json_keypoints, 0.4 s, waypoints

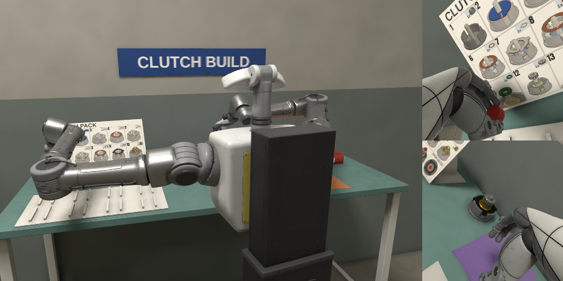R 599 -99 153, 0 0 -100, 94 34 0, 65, tips 12 10 134, 26 92 135, 7 92 136, -11 44 71. L 652 620 101, 1 2 -100, -97 -23 -1, 25, tips 15 -29 134, 26 -68 135, 7 -71 135, -11 -46 60. Base. Camera -796 504 564, 90 -36 -25, -37 -93 0
{"right": {"points": [599.4, -98.0, 272.6, 559.3, -113.2, 152.7, 639.4, -83.9, 152.5], "thumb": [12.0, 10.3, 134.1], "index": [25.8, 91.6, 135.4], "middle": [7.1, 91.9, 135.7], "ring": [-10.6, 43.6, 71.1]}, "left": {"points": [650.7, 617.5, 220.6, 630.1, 614.4, 100.3, 673.7, 624.7, 100.9], "thumb": [15.0, -28.5, 133.8], "index": [26.1, -68.2, 135.0], "middle": [7.4, -70.9, 135.3], "ring": [-10.8, -46.2, 59.9]}, "base": [0.0, 0.0, 0.000]}

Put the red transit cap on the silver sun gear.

{"right": {"points": [599.2, -98.0, 272.9, 559.2, -113.2, 152.9, 639.4, -83.9, 152.8], "thumb": [11.8, 10.4, 134.1], "index": [25.8, 91.7, 135.4], "middle": [7.1, 92.0, 135.7], "ring": [-10.6, 43.2, 70.5]}, "left": {"points": [610.2, 475.4, 238.3, 595.7, 476.0, 118.3, 625.4, 473.9, 118.3], "thumb": [17.0, -49.4, 127.7], "index": [24.2, -58.0, 131.9], "middle": [6.8, -59.6, 131.1], "ring": [-10.8, -46.1, 60.2]}, "base": [0.2, 0.1, 0.000]}
